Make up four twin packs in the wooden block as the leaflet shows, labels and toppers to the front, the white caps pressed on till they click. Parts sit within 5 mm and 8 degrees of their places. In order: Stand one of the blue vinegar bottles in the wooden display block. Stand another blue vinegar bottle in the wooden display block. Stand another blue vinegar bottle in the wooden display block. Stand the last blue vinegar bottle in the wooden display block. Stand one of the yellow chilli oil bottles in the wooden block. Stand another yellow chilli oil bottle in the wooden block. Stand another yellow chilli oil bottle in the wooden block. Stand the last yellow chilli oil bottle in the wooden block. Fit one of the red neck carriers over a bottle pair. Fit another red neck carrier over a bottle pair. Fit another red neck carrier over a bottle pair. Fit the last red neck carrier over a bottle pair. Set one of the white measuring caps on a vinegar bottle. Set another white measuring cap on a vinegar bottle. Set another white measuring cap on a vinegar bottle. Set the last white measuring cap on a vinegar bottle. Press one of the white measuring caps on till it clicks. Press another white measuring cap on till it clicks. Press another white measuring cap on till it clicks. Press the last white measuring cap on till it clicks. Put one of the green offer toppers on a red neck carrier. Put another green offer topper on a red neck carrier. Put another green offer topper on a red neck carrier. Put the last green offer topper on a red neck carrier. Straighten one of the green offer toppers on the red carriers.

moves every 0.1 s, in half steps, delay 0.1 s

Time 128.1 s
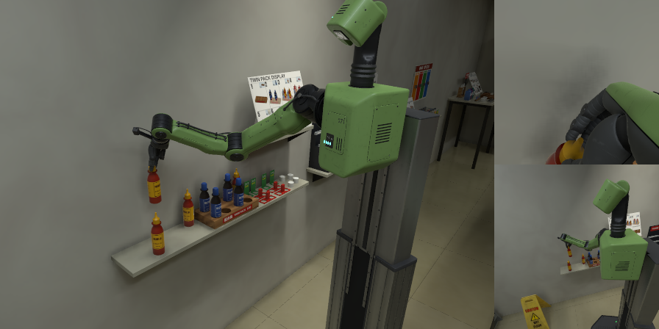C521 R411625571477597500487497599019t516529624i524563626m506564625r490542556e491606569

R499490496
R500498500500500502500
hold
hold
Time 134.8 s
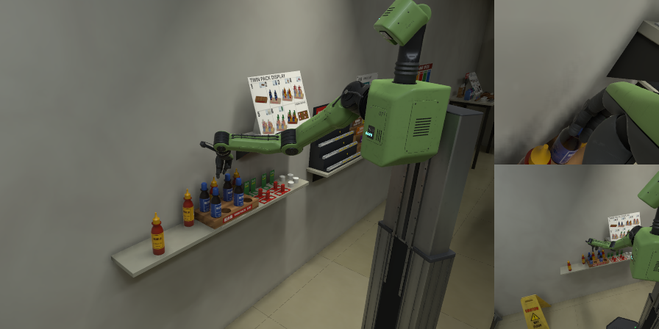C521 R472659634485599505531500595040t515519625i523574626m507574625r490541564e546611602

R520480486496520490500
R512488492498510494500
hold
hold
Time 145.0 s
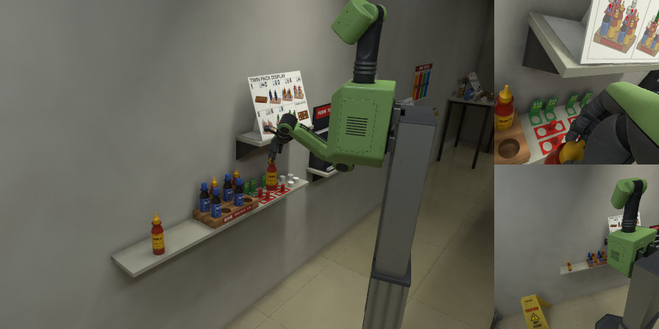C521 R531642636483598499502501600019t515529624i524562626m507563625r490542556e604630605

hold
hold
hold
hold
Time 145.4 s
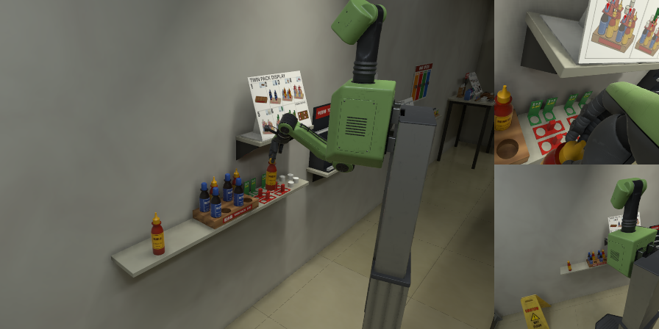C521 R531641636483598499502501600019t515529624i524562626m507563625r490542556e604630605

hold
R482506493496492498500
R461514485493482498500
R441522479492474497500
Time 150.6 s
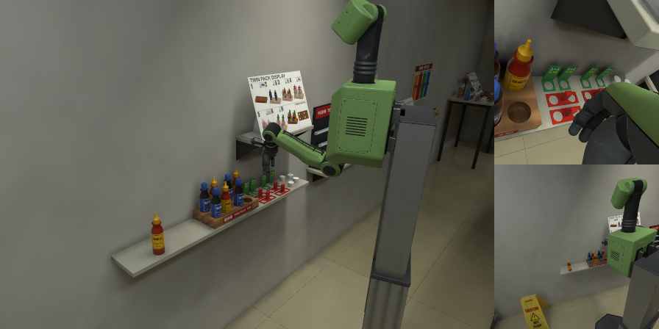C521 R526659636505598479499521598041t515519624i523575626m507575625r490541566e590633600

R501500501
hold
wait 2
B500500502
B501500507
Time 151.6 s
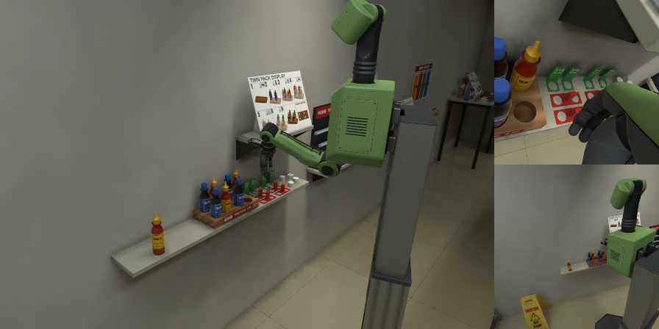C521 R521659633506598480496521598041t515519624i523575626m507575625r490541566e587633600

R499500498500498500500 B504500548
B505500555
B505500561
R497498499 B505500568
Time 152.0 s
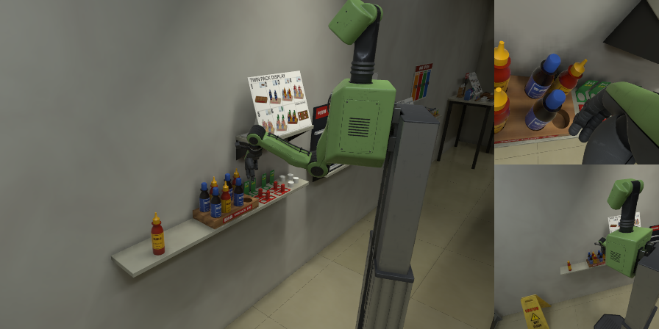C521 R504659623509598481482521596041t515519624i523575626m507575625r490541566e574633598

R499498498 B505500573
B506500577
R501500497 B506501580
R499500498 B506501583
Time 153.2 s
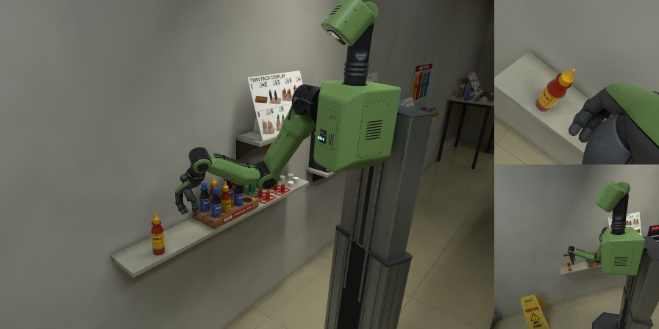C521 R448659538519598491424521562041t515519624i523575626m507575625r490541566e517633564

B505501568
B504501562
B504501556
B504501549
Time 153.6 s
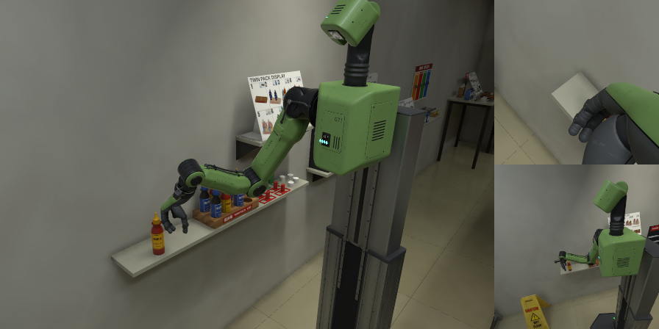C521 R444659508521598495413521545041t515519624i523575626m507575625r490541566e506633548

B503501543
R500500500 B502501534
B502500526
R501500503 B501500518
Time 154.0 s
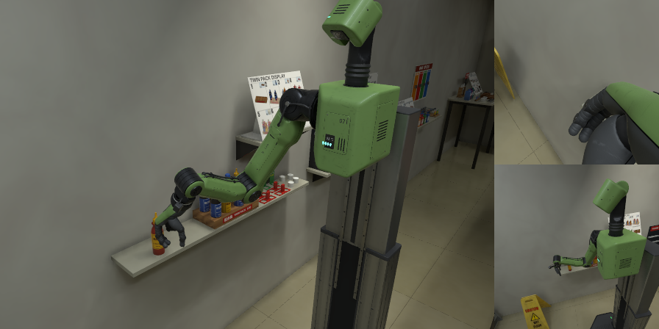C521 R445659489521598498408521533041t515519624i523575626m507575625r490541566e501633537

R501500503500502500500 B500500510
hold
hold
hold
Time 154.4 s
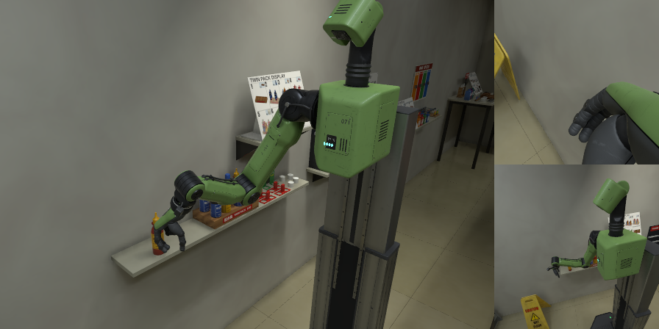C521 R445659485521598499407521531041t515519624i523575626m507575625r490541566e500633534

hold
R484504519504506500500
R467510542511514501500
R449514564515522501500
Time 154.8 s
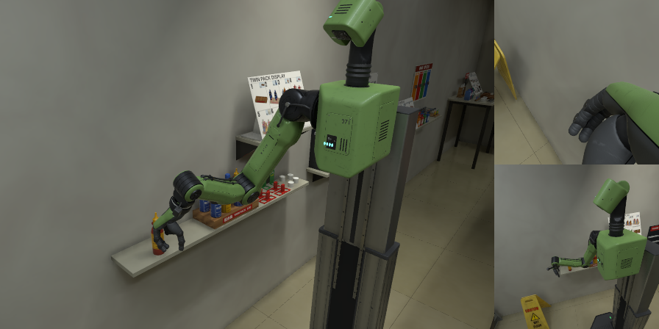C521 R443660487521598500408520534041t515519624i523575626m507575625r490541566e499633534

R441516575518528500500
R438516585520532501500
R439514588520532501500
R440512590518534500500
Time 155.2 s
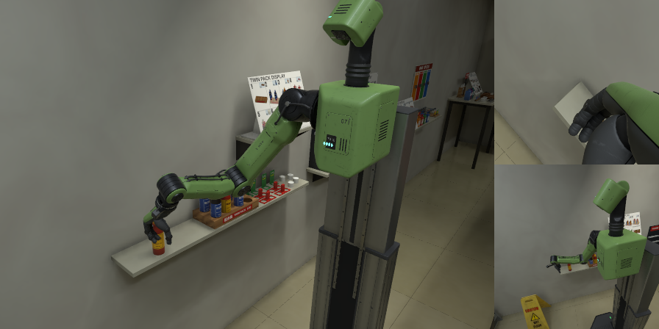C521 R431663504522597508417514555041t515519624i523575626m507575625r490541566e492628539

R441510591518536500500
R443510597515536501500
R444510599514534503500
R448510599512534506500
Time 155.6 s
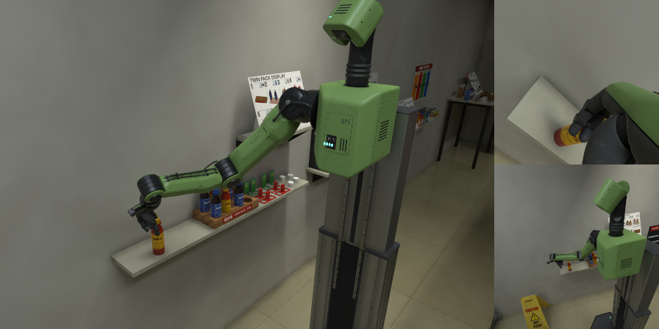C521 R419666523525596514434506575041t515519624i523575626m507575625r490541566e485621541

R452510601511534506500
R462508600509534505500
R475508595508536502500
R494506573507534499500
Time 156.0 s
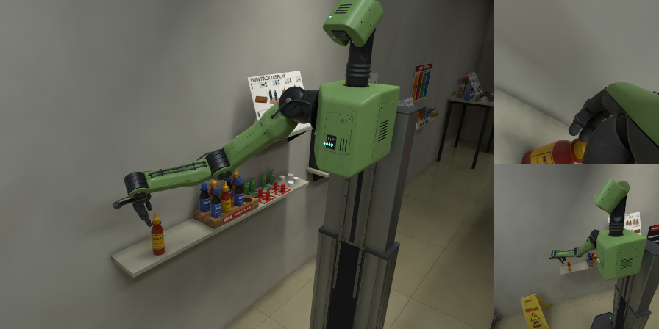C521 R409668544526596514455499589041t515519624i523575626m507575625r490541566e478614543

R508504549505532494500
R515502528504524493500
R514500516503518495500
hold
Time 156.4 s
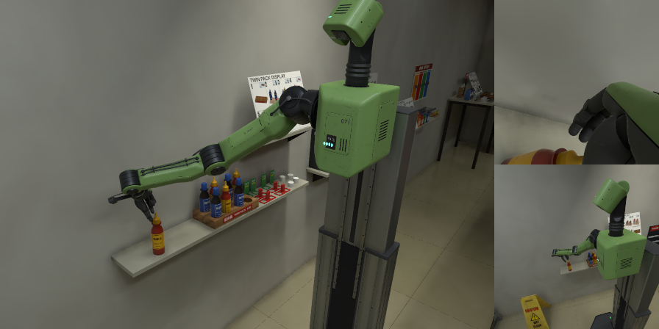C521 R411669553532594511474498597041t515519624i523575626m507575625r490541566e473609541

R504498502501502498500
hold
hold
R508514502500502500500t500504500i500495500m500496500
R516528504503506499500t500505500i500494500m500495500
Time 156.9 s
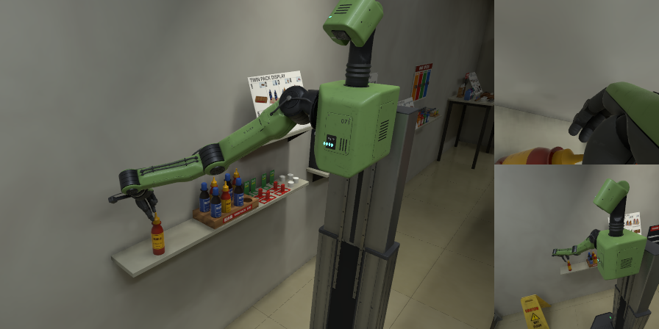C521 R411669554533594511477497597041t515519624i523575626m507574625r490541566e473608540

R517530502i500494500m500495500
R512520502t500504500i500494500m500495500
R506510501t500504500i500494500m500495500
Ri500494500m500495500
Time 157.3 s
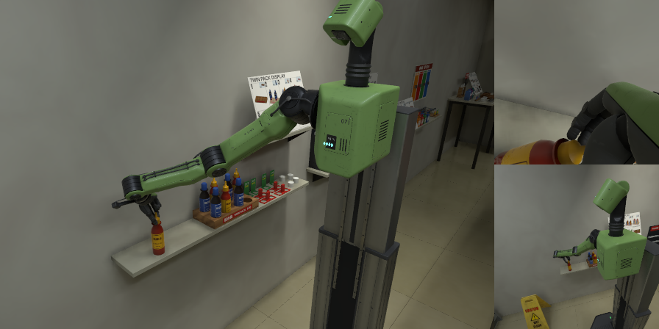C521 R414674555534593511479496598029t515524624i523567626m507568625r490541566e474610540

Rt500504500i500493500m500495500
Rt500504500i500495500m500495500
Rt500499500i500499499m500495500
Rt500504499i500496498m499498499
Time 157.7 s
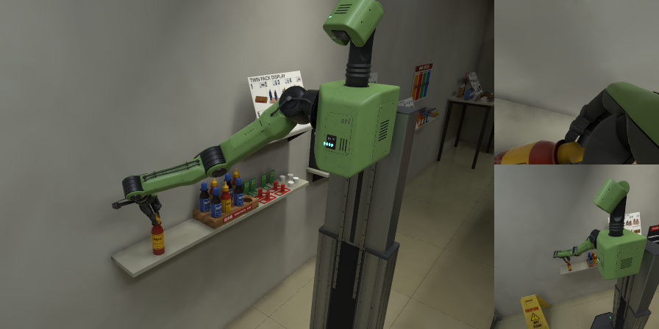C521 R414674555534593511479496598022t515526625i524562626m507563626r490541566e474610540

Rt501511497i499493498m499497498r500500498
R501498498t502517496i499492498m499496497r500500497
R503488490501498498500t501513497i499494498m500496498
R504476479501496498500i499493498m500495498r500500497
R509474464502486501500t501512497r500500497
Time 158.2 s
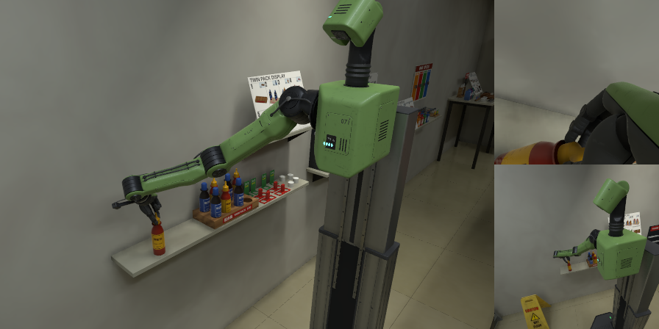C521 R415674554534593511479496598020t515527624i524561626m506563625r490541563e474610540

R516478452502476505500
R526484450501468507500t501514497i498492498m500494498r500500497
R529486452499462506500t502516496i498491497m500493497
R534490457498460504500r500501497
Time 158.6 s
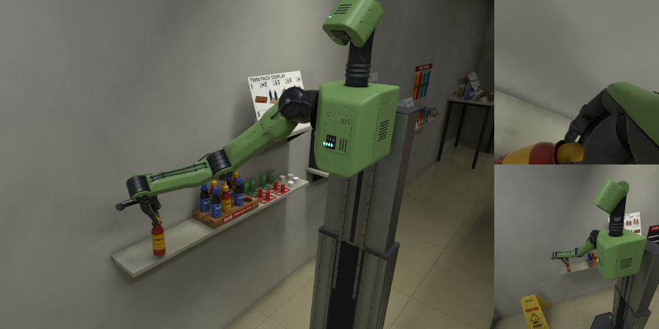C521 R417669545529594517464494593020t515527624i524561626m506562625r490541560e480615545

R535490459497460501500i498490497
R536490460497460501500r500501498
R539488459496460498500
R546488459496462498500
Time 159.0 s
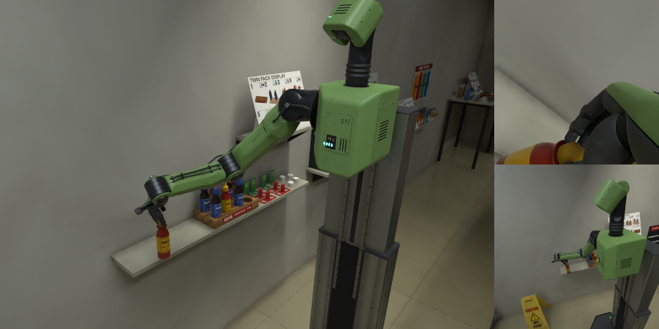C521 R424667537521595524439494579019t515527624i524561626m507562625r490542557e488620553

R551488459496462495500r500501499
R553488458496462495500
R552488460497464494500
R545490465497470494500
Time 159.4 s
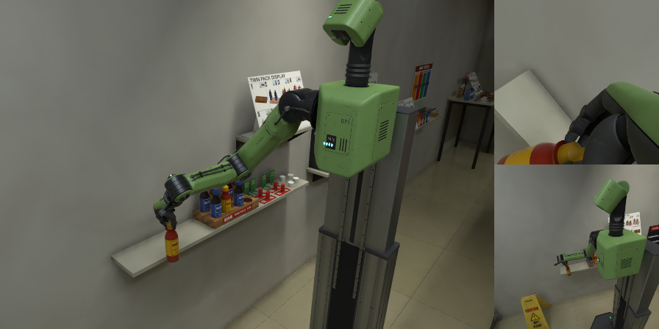C521 R434665529516595527419497558019t515527624i524561626m507562625r490543556e495622559

R535494471496478495500
R521496482496488498500
hold
hold
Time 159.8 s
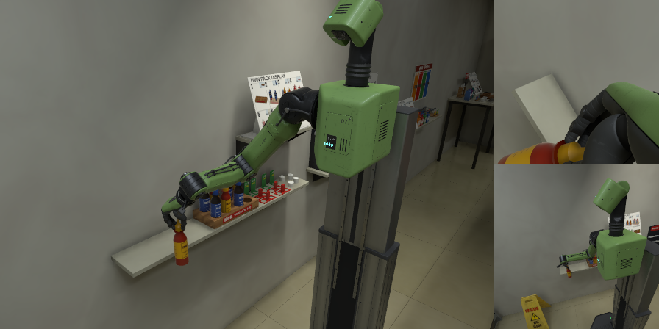C521 R442664524514595527410501544019t515527624i524561626m507562625r490543556e499624562

R500500500501500498500
hold
hold
R501498498
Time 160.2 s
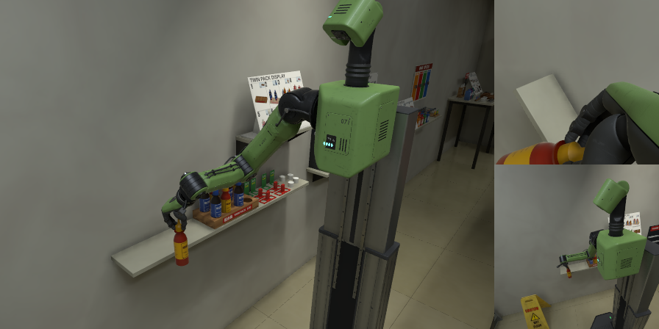C521 R442664524515595527410501544019t515527624i524561626m507562625r490543556e499624562

hold
hold
R499498497
hold
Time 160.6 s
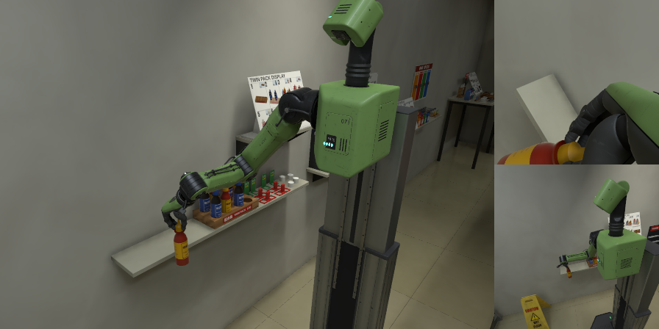C521 R442664524515595527410501544019t515527624i524561626m507562625r490543556e499624562

hold
hold
B499500498
B496500490
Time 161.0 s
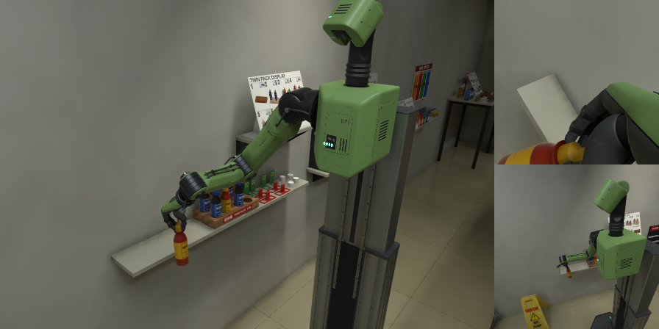C521 R442664524515595527410501544019t515527624i524561626m507562625r490543556e499624561

B491500478
R504498502 B486500465
R505498504 B482501454
R505498504 B478501444
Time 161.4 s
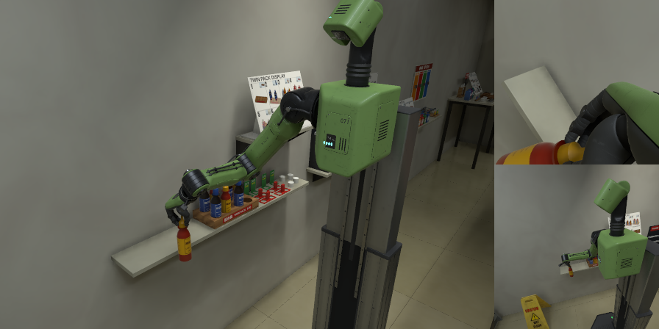C521 R445664533516595526413502549019t515527624i524561626m507562625r490543556e504624568

B474501436
R502498501 B472502430
B470502424
B468502421
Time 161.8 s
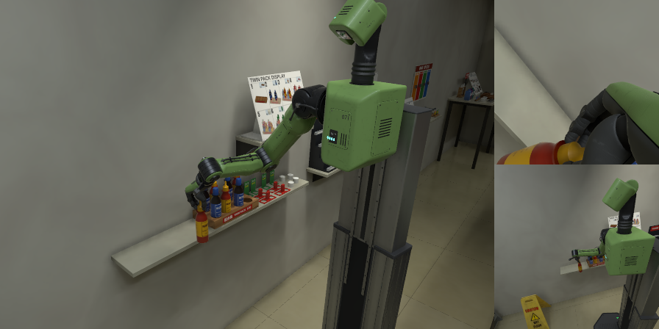C521 R459664566521595523423501564019t515527624i524561626m507562625r490543556e523624589

B467502421
Rt502517495m500494498 B468503419
B469503420
B470502426
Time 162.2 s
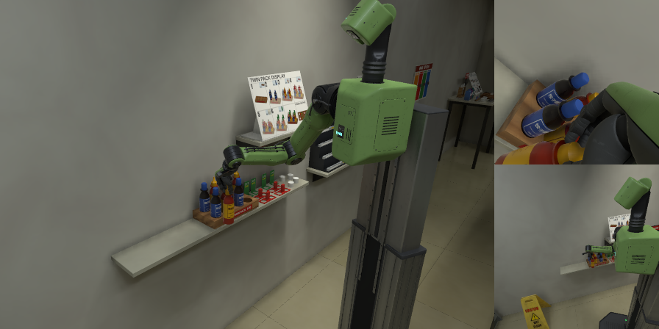C521 R485664602525595517440501580019t515527624i524561626m507562625r490543556e553624610

B472502433
B475502439
B479501447
B483501458
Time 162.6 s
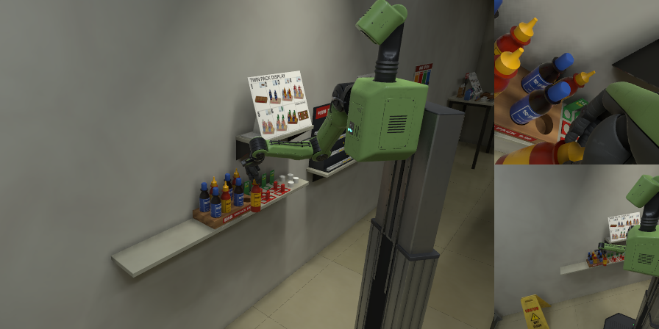C521 R515664628528595512457501590019t515528624i524561626m507563625r490543556e583624622

R497498497 B487501468
B492501478
hold
R495498497
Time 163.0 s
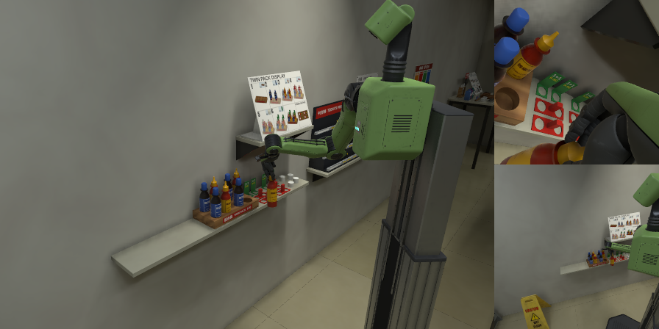C521 R531664638529595509466501594019t515528624i524561626m507563625r490543556e598624625

hold
hold
hold
hold
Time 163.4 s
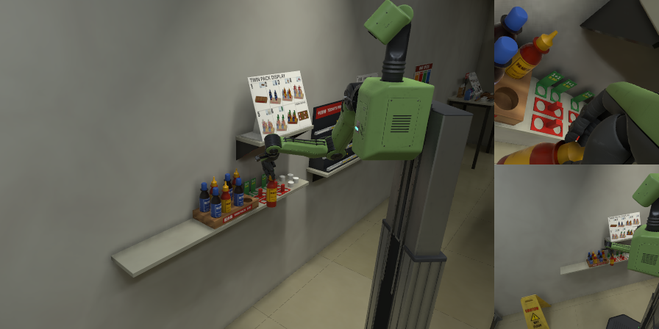C521 R530664638530595509467502594019t515528624i524561626m507563625r490543556e598624625

R494494502501492502500
R485492507503484503500
R478490509503474503500
R473488508505470503500
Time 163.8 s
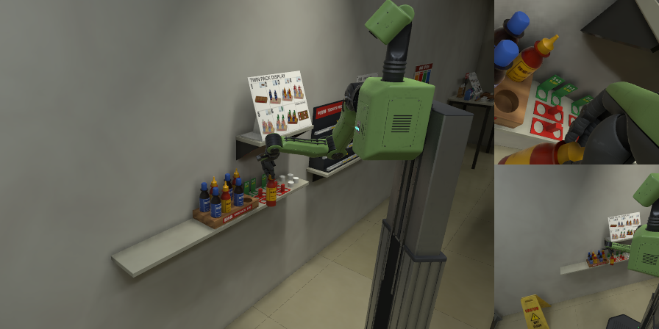C521 R529663639528595511462500592019t515528624i524561626m507563625r490543556e598623626

R466488506505466503500
R455488504503464503500
R436488510503466503500i499495498m499491497
R421488521503472501500
